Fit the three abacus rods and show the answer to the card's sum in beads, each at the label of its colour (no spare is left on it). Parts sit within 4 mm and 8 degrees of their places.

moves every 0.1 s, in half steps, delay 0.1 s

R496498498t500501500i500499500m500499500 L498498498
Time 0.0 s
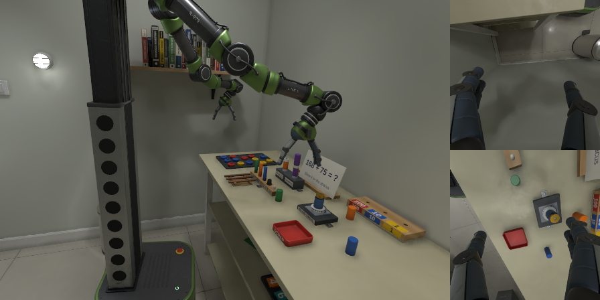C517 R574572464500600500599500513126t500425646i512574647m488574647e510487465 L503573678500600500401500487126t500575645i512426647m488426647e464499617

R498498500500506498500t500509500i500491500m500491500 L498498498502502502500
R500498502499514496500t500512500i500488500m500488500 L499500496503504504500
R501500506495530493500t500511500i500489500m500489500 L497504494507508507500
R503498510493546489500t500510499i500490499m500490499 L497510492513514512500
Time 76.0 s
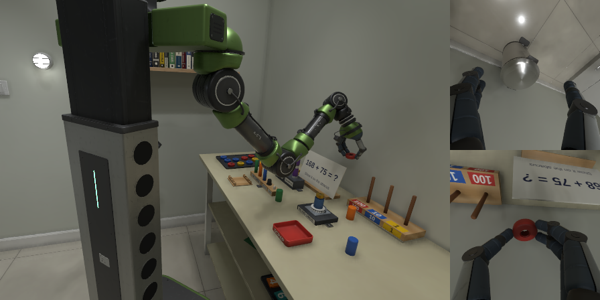C517 R642573496531592523452494588034t500473645i512525647m488524647e555574466 L365661609470596499433479428126t500575645i512426647m488426647e397587538

R566496391494532517500
R554498410494524515500
R539498434495516509500
R524498457497510506500
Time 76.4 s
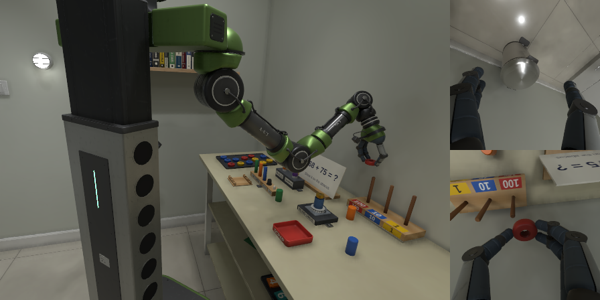C517 R653573478525596514470494595034t500473645i512525647m488524647e567565459 L365660608470595499433479428126t500575645i512426647m488426647e397587538

R515496474498506504500
R508498485
R503498492
R501498494
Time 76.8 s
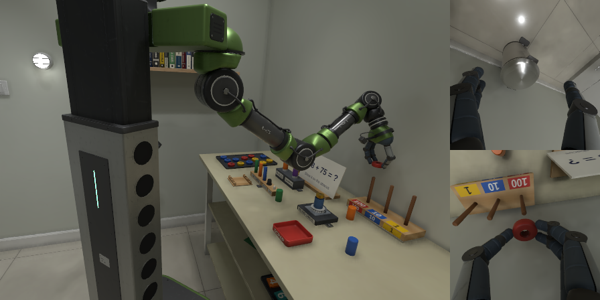C517 R655573475523596513472494596034t500473645i512525647m488524647e569563458 L365660608470595499433479428126t500575645i512426647m488426647e397587538

hold
hold
R498498498500502500500
hold
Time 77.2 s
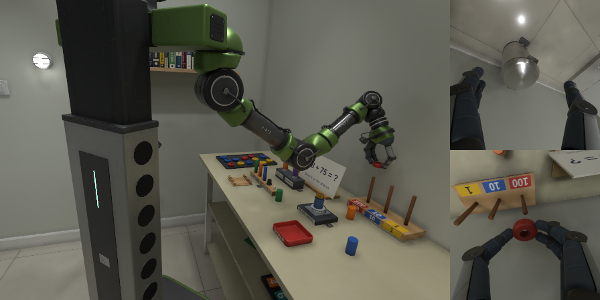C517 R656573474523596513472494596034t500473645i512525647m488524647e569563458 L365660608470595499433479428126t500575645i512426647m488426647e397587538

R498498500
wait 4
R496498499
hold
hold
hold
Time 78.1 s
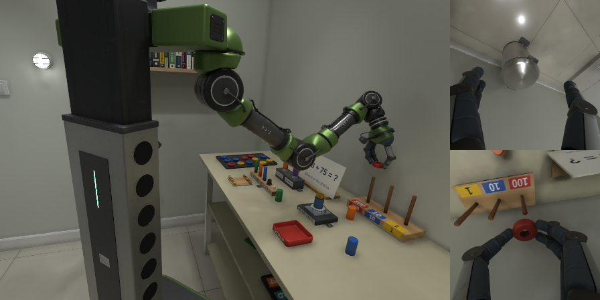C517 R655573474523596512473494596034t500473645i512525647m488524647e569563458 L365660608470595499433479428126t500575645i512426647m488426647e397587538

R496510501
R496524503
R495544505
R495558505
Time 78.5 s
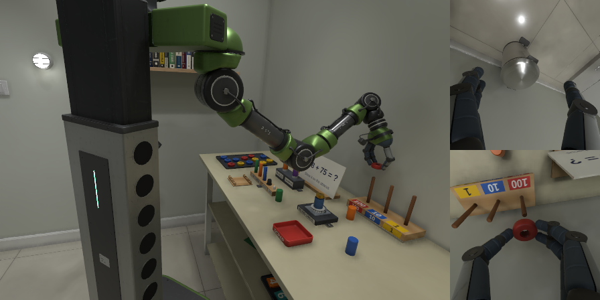C517 R655575475523596512473494596034t500473645i512525647m488524647e568564458 L365660608470595499433479428126t500575645i512426647m488426647e397587538

R496562503
R496558501
R498562498
R501570496
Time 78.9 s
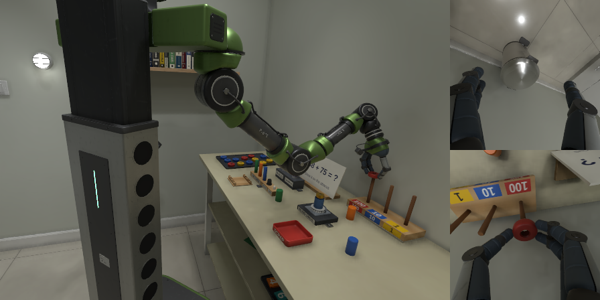C517 R655585476523597512473494596034t500473645i512525647m488524647e565568458 L365660608470595499433479428126t500575645i512426647m488426647e397587538

R501588496
R500602498
R498604498
R498596498
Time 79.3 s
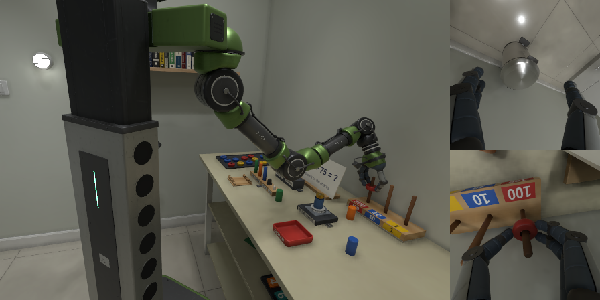C517 R655600475523597512473494596034t500473645i512525647m488524647e562572456 L365660608470596499433479428126t500575645i512426647m488426647e397587538

R498572498
R498550500
hold
R496512499
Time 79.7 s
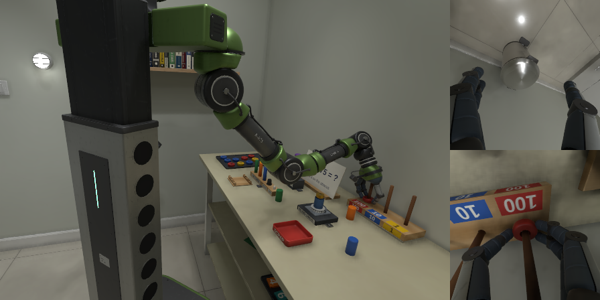C517 R655613475523596512473494596034t500473645i512525647m488524647e558576455 L365660608470595499433479428126t500575645i512426647m488426647e397587538

hold
hold
Rt500509497m500493498
Rt500510497i500492498
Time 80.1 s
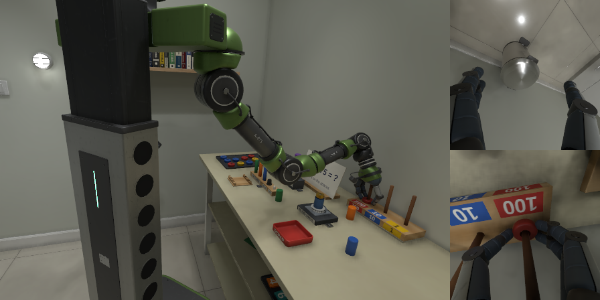C517 R655613475524596512473494596034t500473645i512525647m488524647e558576455 L365661608470596499433479428126t500575645i512426647m488426647e397587538

Rt500505499i500496499m500496499
R500498498t500499500i500500501m500500501
R498492498t500498500i500502500m500502500
R494478497t500497500i500503500m500503500
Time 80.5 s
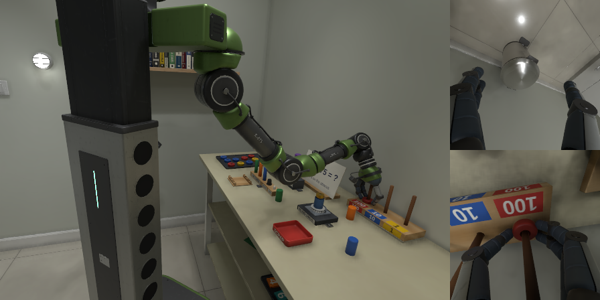C517 R655613475523596512473494596036t500472645i512525647m488525647e558576455 L365661608470596499433479428126t500575645i512426647m488426647e397587538

R482456496501498496500t500496500i500504499m500504499
R467430494503498492500t500492500i500508500m500509500
R452406494506498485500t500485500i500515500m500516500
R446388497511496475500i500515500m500515500
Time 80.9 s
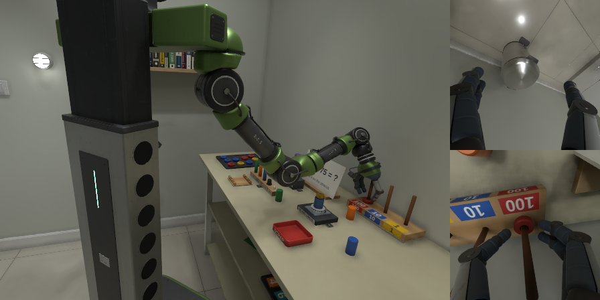C517 R652606475526596513472494596047t500466645i512531647m488531647e557578455 L365660608470595499433479428126t500575645i512426647m488426647e397587538

R445378503514494466500
R448374510515492462500i500505500
R452372514515488460500
R455372521515486462500
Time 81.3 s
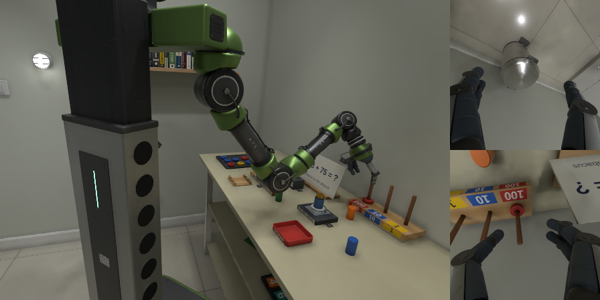C517 R644586476543588521468493594071t500456645i512543647m488543647e550584453 L365660608470596499433479428126t500575645i512426647m488426647e397587538

R452378530513482463500
R442386541510480467500
R427404553510476471500
R413428566507472475500
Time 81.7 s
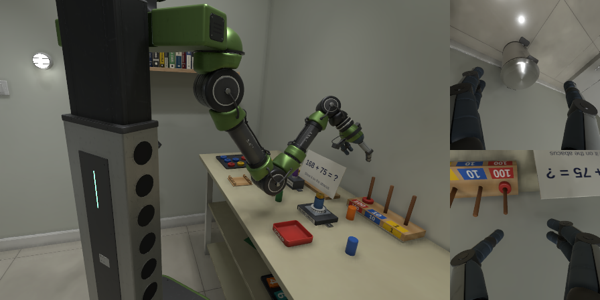C517 R636565482557575532457494590071t500456645i512544647m488543647e545586454 L365660608470595499433479428126t500575645i512426647m488426647e397587538

R402454574505468480500
R395476579502466484500
R393490581499464490500
R393496583499462492500
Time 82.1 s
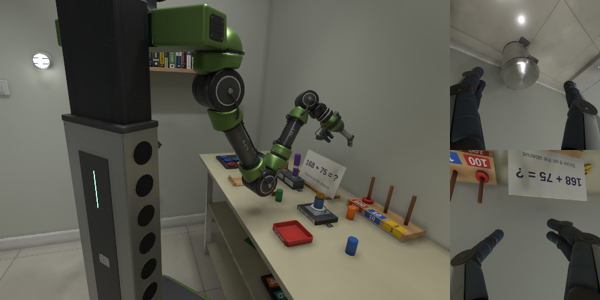C517 R618558496558568546439499579071t500456645i512544647m488543647e535591457 L365661609470596499433479428126t500575645i512426647m488426647e397587538

R393498583497462494500
R393500583497462494500
R393500583497462494500
R393500583497460494500
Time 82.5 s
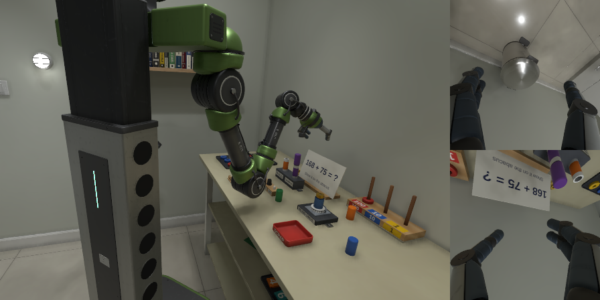C517 R600557511550566556423503564071t500456645i512544647m488544647e526594459 L365661609470596499433479428126t500575645i512426647m488426647e397587538

R393500583495460495500
R395500583495460495500
R395498583495460495500
R395498583495460495500
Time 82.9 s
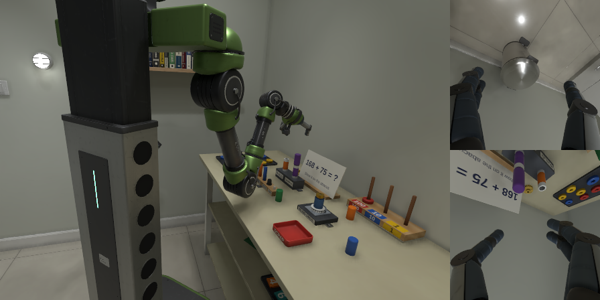C517 R584557524540567563413507548071t500456645i512544647m488544647e520595461 L365661609470596499433479428126t500575645i512426647m488426647e397587538

R394498585495460495500
R394500585495460495500
R394500585493460495500
R395498583492462497500
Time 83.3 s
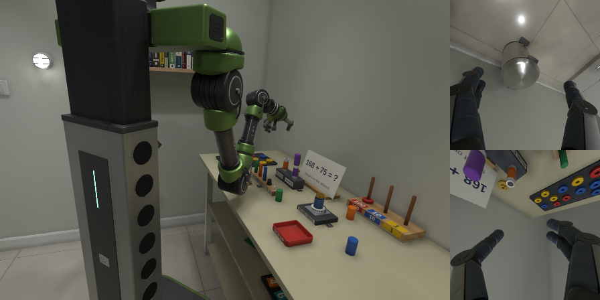C517 R564558540525569568404512524071t500456645i512544647m488544647e513595466 L365661609470596499433479428126t500575645i512426647m488426647e397587538

R395496583492462497500
R392498585490464497500
R392502585489464495500
R394504585486464496500
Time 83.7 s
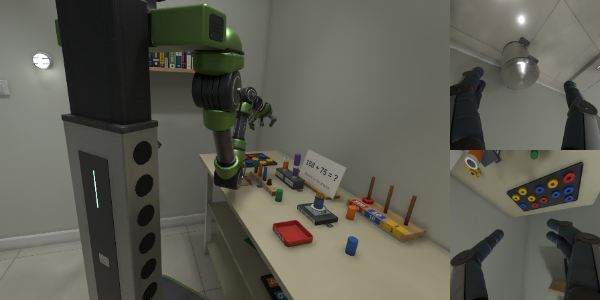C517 R548557553514572568401515505071t500456645i512544647m488544647e510593471 L365661609470596499433479428126t500575645i512426647m488426647e397587538

R399518582484466496500
R406538577478468497500
R417568566472472498500
R433592554468474500500
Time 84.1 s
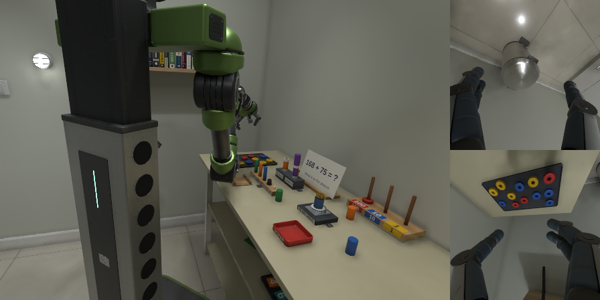C517 R531562567504579562403516485071t500456645i512544647m488544647e505590478 L365661609470596499433479428126t500575645i512426647m488426647e397587538

R450612542464478499500
R461624533460482501500
R468628526458486501500
R471630525456488500500
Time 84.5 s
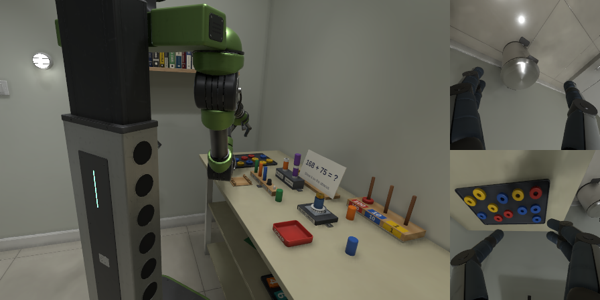C517 R522581574497590543405511470071t500456645i512544647m488544647e501590480 L365661609470596499433479428126t500575645i512426647m488426647e397587538

R475622521458490501500
R479610520460492501500
R484590512467494502500
R491564509475496503500
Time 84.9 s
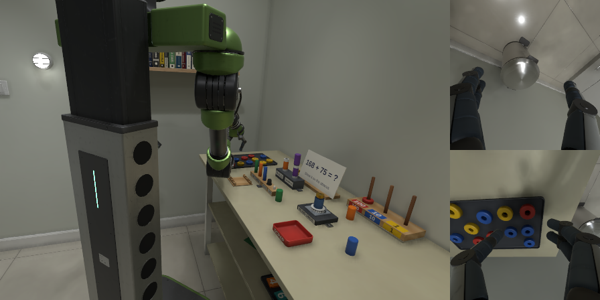C517 R518601578495598520407502463071t500455645i512544647m488544647e500588483 L365661609470596499433479428126t500575645i512426647m488426647e397587538

R496540503486498502500
hold
R500506498498500500500
hold
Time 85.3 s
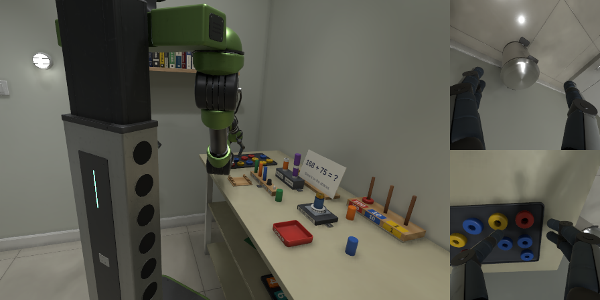C517 R517608579494599511408498462071t500455645i512544647m488544647e500586486 L365661609470596499433479428126t500575645i512426647m488426647e397587538

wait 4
R502498496
hold
hold
R502500498
hold
hold
R500502498498500500500
R500506498
R500506498496500499500
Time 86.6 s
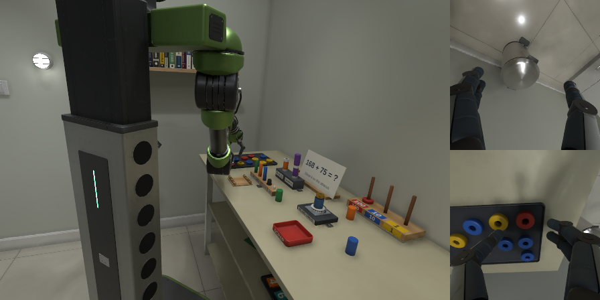C517 R517608579494599510408498462071t500455645i512544647m488544647e500586486 L365661609470596499433479428126t500575645i512426647m488426647e397587538

R500506498
hold
hold
hold
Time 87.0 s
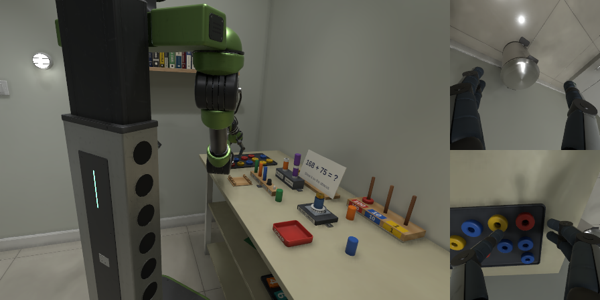C517 R517610579494599509408498462071t500456645i512544647m488544647e500585487 L365661609470596499433479428126t500575645i512426647m488426647e397587538

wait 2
R498504500500510502500t500509500i500492500m500492500
R498510500500520502500t500512500i500488500m500488500
R496514501500528500500t500512500i500488500m500488500
R496518501500530500500t500502500i500499500m500499500
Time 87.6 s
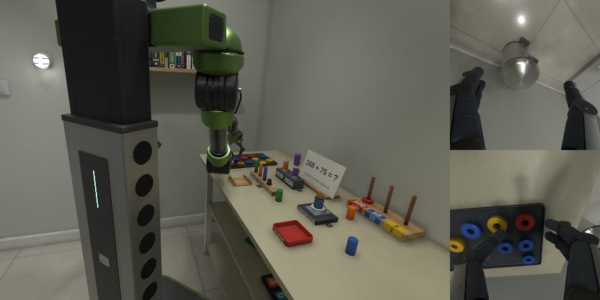C517 R517611579494599509405497468055t500464645i512536647m488536647e499585487 L365661609470596499433479428126t500575645i512426647m488426647e397587538

R498520502500528500500t500506499i500496499m500496499
R498522502502526500500t500501500i500499500m500499500
R498526500500518500500t500506499i500494499m500494499
R498528500500512500500t500501500i500497500m500497500
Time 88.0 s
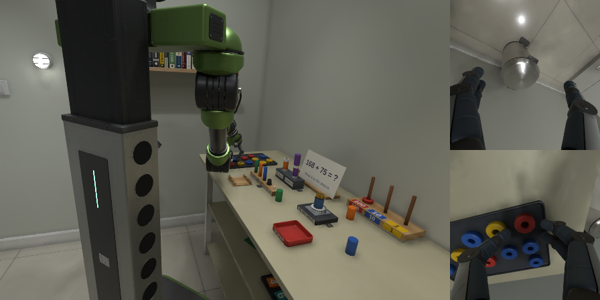C517 R516615580495599510401497483047t500469645i512532646m488532646e498584488 L365661609470596499433479428126t500575645i512426647m488426647e397587538

R500526498t500503500
R500522498t500506499i500495499m500495499
R500518498t500499501i500499501m500500501
R500512498
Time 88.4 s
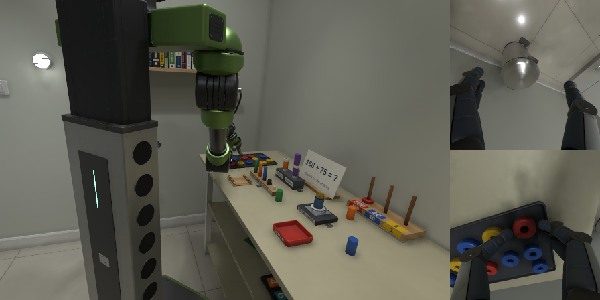C517 R516619580496599510401497487038t500473644i512528646m488528646e498584488 L365661609470596499433479428126t500575645i512426647m488426647e397587538

Ri500502501m500502501
Ri500501500
R502500496
hold
hold
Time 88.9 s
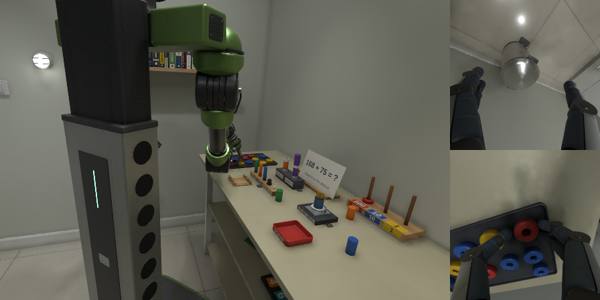C517 R516620580496599510401497487043t500470646i512529647m488529647e498585488 L365661609470596499433479428126t500575645i512426647m488426647e397587538

R500498498
R500500498t500505500i500495500m500494500
hold
Rt500505500i500495500m500494500
R500500498t500501500i500498500m500499500
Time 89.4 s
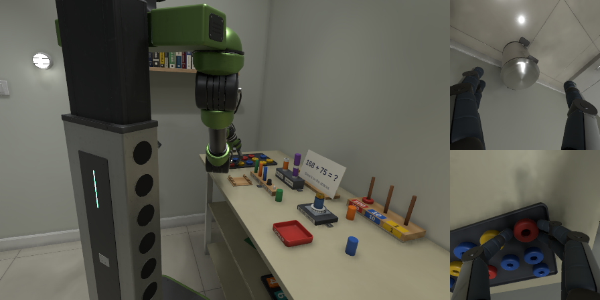C517 R516621580496599510401497487036t500473646i512526647m488526647e498585488 L365661609470596499433479428126t500575645i512426647m488426647e397587538

R500492498t500505499i500497499m500496499
R501480496502500500500t500509497i500494498m500493498
R509458491506502499500t500513496i500491497m500491497
R523432481514504500500t500512496
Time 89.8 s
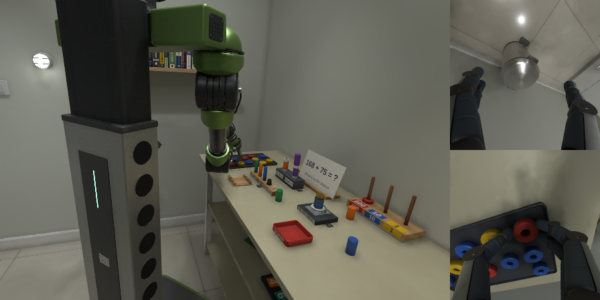C517 R516619580496599510401497487034t500474645i512526647m488525647e498584488 L365661609470596499433479428126t500575645i512426647m488426647e397587538

R541416465522506499500t500511497i500491498m500490498
R557408451531510498500
R570406438535512496500
R579410433535516496500
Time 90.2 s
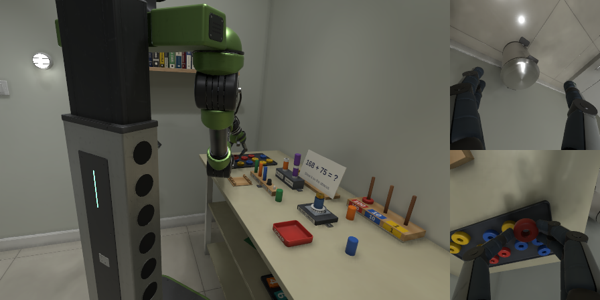C517 R523606575497597523400500491034t500475645i512526647m488525647e500588483 L365661609470596499433479428126t500575645i512426647m488426647e397587538

R583412432531516496500
R583414432527516493500
R583414432525518493500
R583414432525518493500
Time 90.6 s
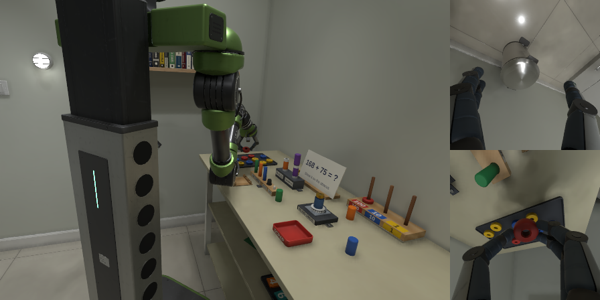C517 R537591564503591541400503500034t500475645i512526647m488525647e504592475 L365661609470596499433479428126t500575645i512426647m488426647e397587538

R585416430523520493500
R588420428519520492500
R592430427515522492500
R596442424513522494500
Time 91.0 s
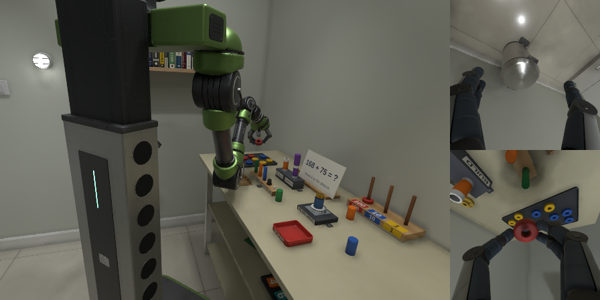C517 R551577553512585551401506512034t500475645i512526647m488525647e508594471 L365661609470596499433479428126t500575645i512426647m488426647e397587538

R601456420509524495500
R605470419504526497500
R607482417500528498500
R607490417498528500500
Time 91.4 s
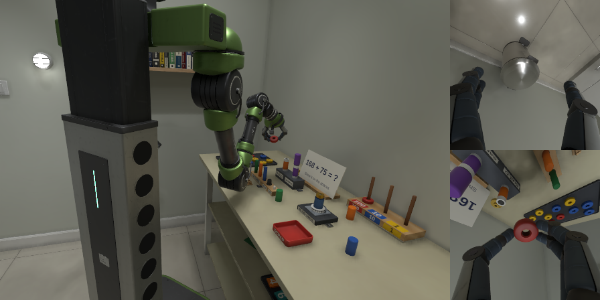C517 R570570539522582553404508527034t500475645i512526647m488525647e516594468 L365661609470596499433479428126t500575645i512426647m488426647e397587538

R607496417496528499500
R609498417494528501500
R609498417492528503500
R609498417491528505500
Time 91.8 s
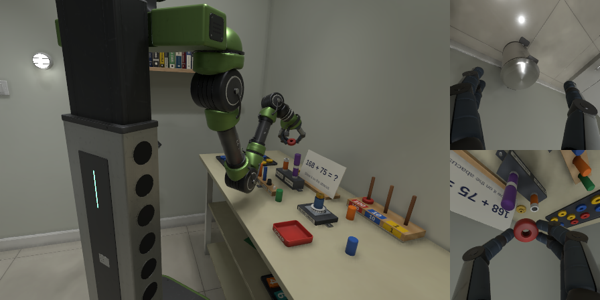C517 R586569527528583547409508540034t500475645i512526647m488525647e522593466 L365661609470596499433479428126t500575645i512426647m488426647e397587538

R609498417491526505500
R607498417491526505500
R607498417491526507500
R609498417489526509500
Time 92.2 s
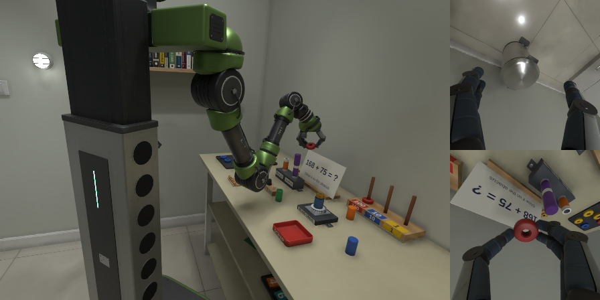C517 R605569514532587538416508553034t500475645i512526647m488525647e531590465 L365661609470596499433479428126t500575645i512426647m488426647e397587538

R609498417489526511500
R609498417488524513500
R609498417488524515500
R609498417488522517500
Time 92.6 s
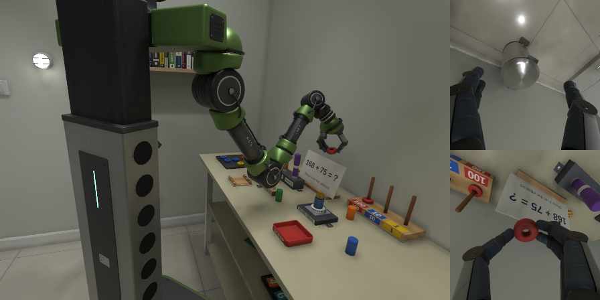C517 R625569498530592527425505565034t500475645i512526647m488525647e546583463 L365661609470596499433479428126t500575645i512426647m488426647e397587538

R609498417485522520500
R611496417485522524500
R605496423487520527500
R594496429487518527500
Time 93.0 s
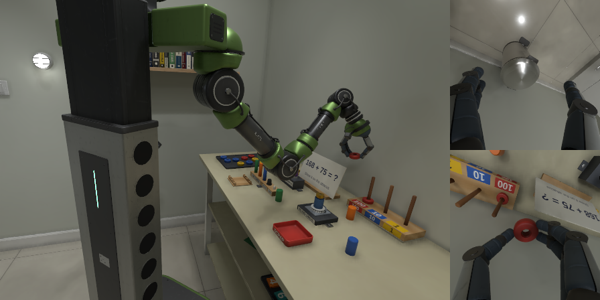C517 R641569486521596517432502573034t500475645i512526647m488525647e557575461 L365661608470596499433479428126t500575645i512426647m488426647e397587538

R574498443489514523500
R554496458492510517500
R534496472495506511500
R520496482497504508500
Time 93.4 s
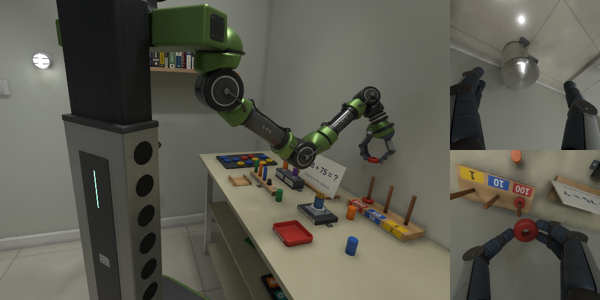C517 R654569477509599510438498578034t500475645i512526647m488525647e570560459 L365660608470595499433479428126t500575645i512426647m488426647e397587538

R511498489
R507498493
hold
Rt500510498m500490497
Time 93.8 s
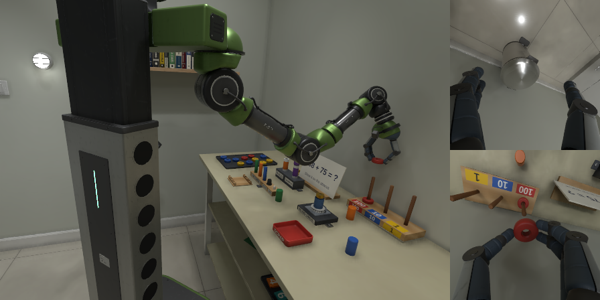C517 R656569475507599509439497579034t500475645i512526647m488525647e572558459 L365660608470595499433479428126t500575645i512426647m488426647e397587538

hold
hold
hold
hold
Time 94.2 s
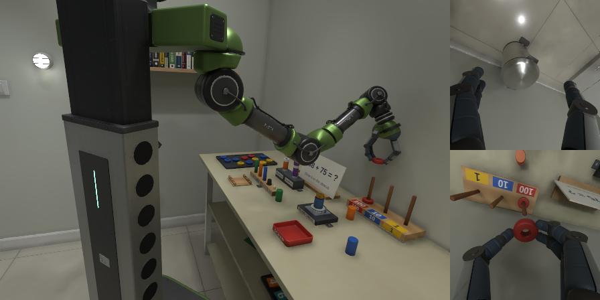C517 R656569475507599509439497579034t500474646i512525647m488524647e572558459 L365660608470595499433479428126t500575645i512426647m488426647e397587538

R494498499
hold
hold
hold
hold
R498498498
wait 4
R498510498
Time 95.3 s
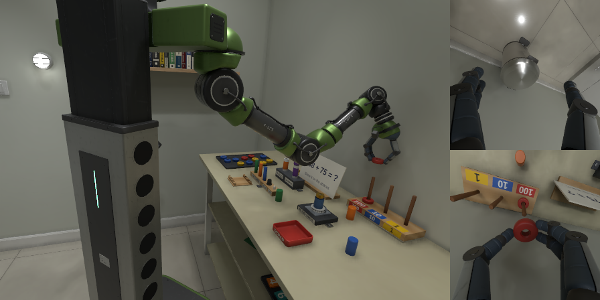C517 R655569475507599509439497579034t500474646i512525647m488524647e572559459 L365660608470595499433479428126t500575645i512426647m488426647e397587538

R498526498
R500550498
R500568500
R500572500
